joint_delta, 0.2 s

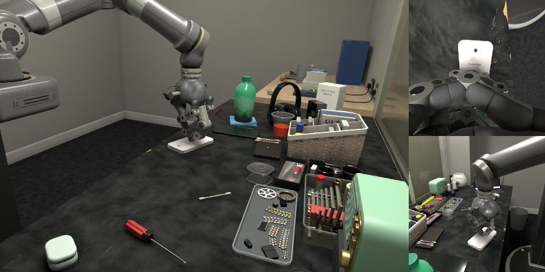R joints 2 67 -75 115 51 79 157, 327 -408 782, 0 -1 -100, 33 94 -1, 0, tips 0 -20 167, 30 -49 56, 0 -7 176, -30 -50 53. Torso joints 669. Camera -440 -765 1089, 87 35 -34, 39 -92 4

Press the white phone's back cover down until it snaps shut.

R508511512495512495499500t500517497i500539471m500506352r500542471 T499
